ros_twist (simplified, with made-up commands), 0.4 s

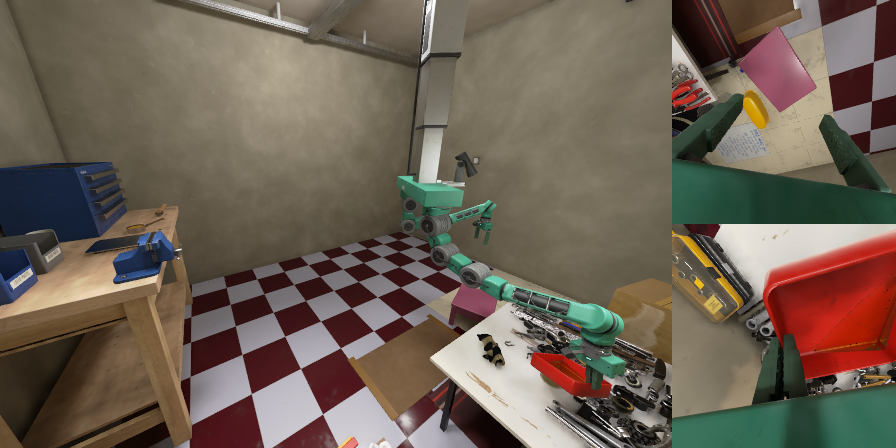R 345 -813 179, 9 -18 -98, -16 97 -20, 4. L 518 169 301, 0 0 -100, 0 100 0, 104. Base. Camera -483 -1364 928, -3 95 -32, 100 3 0

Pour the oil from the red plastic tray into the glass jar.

right_twist: {linear: {x: 0.000, y: 0.000, z: 0.000}, angular: {x: 0.00, y: 0.00, z: 0.00}}
right_gripper: {position: 0.000}
left_twist: {linear: {x: 0.000, y: 0.000, z: 0.000}, angular: {x: 0.00, y: 0.00, z: 0.00}}
left_gripper: {position: 0.104}
cmd_vel: {linear: {x: 0.000, y: 0.000}, angular: {z: 0.000}}
